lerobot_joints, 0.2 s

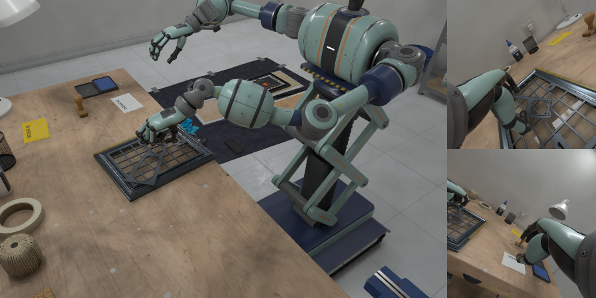R joints 94 74 -80 125 47 -64 61, 572 -322 168, 43 -1 -90, 90 -3 43, 41, tips 13 37 124, 21 93 125, 3 93 125, -12 94 122. L joints 76 3 -60 58 31 -65 41, 759 -37 55, 22 -6 -97, -96 17 -22, 28, tips 16 -17 107, 16 -77 108, 6 -43 74, -10 -40 66. Torso joints 315. Camera 1043 738 682, -43 -65 -62, -83 55 0
{"right_j1.pos": 94.4, "right_j2.pos": 74.3, "right_j3.pos": -79.9, "right_j4.pos": 124.7, "right_j5.pos": 46.7, "right_j6.pos": -64.2, "right_j7.pos": 61.1, "right_grip.pos": 43, "right_thumb_x.pos": 12.9, "right_thumb_y.pos": 37.2, "right_thumb_z.pos": 124.3, "right_index_x.pos": 20.8, "right_index_y.pos": 93.1, "right_index_z.pos": 125.3, "right_middle_x.pos": 3.5, "right_middle_y.pos": 93.2, "right_middle_z.pos": 125.1, "right_ring_x.pos": -12.3, "right_ring_y.pos": 93.9, "right_ring_z.pos": 121.8, "left_j1.pos": 76.2, "left_j2.pos": 2.6, "left_j3.pos": -60.4, "left_j4.pos": 58.3, "left_j5.pos": 31.3, "left_j6.pos": -64.9, "left_j7.pos": 40.7, "left_grip.pos": 30, "left_thumb_x.pos": 16.3, "left_thumb_y.pos": -16.8, "left_thumb_z.pos": 106.6, "left_index_x.pos": 16.0, "left_index_y.pos": -77.3, "left_index_z.pos": 107.6, "left_middle_x.pos": 6.2, "left_middle_y.pos": -43.1, "left_middle_z.pos": 73.7, "left_ring_x.pos": -9.9, "left_ring_y.pos": -39.8, "left_ring_z.pos": 65.7, "t1.pos": 315.1}

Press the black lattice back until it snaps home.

{"right_j1.pos": 94.4, "right_j2.pos": 74.3, "right_j3.pos": -79.9, "right_j4.pos": 124.7, "right_j5.pos": 46.7, "right_j6.pos": -64.2, "right_j7.pos": 61.1, "right_grip.pos": 42, "right_thumb_x.pos": 13.0, "right_thumb_y.pos": 38.2, "right_thumb_z.pos": 124.9, "right_index_x.pos": 20.7, "right_index_y.pos": 93.2, "right_index_z.pos": 125.3, "right_middle_x.pos": 3.5, "right_middle_y.pos": 93.1, "right_middle_z.pos": 125.1, "right_ring_x.pos": -13.1, "right_ring_y.pos": 94.0, "right_ring_z.pos": 122.0, "left_j1.pos": 76.1, "left_j2.pos": 2.6, "left_j3.pos": -60.2, "left_j4.pos": 57.5, "left_j5.pos": 31.5, "left_j6.pos": -62.0, "left_j7.pos": 38.9, "left_grip.pos": 30, "left_thumb_x.pos": 16.2, "left_thumb_y.pos": -16.1, "left_thumb_z.pos": 106.9, "left_index_x.pos": 15.8, "left_index_y.pos": -77.1, "left_index_z.pos": 107.5, "left_middle_x.pos": 6.2, "left_middle_y.pos": -43.2, "left_middle_z.pos": 73.2, "left_ring_x.pos": -10.0, "left_ring_y.pos": -40.5, "left_ring_z.pos": 65.2, "t1.pos": 315.1}
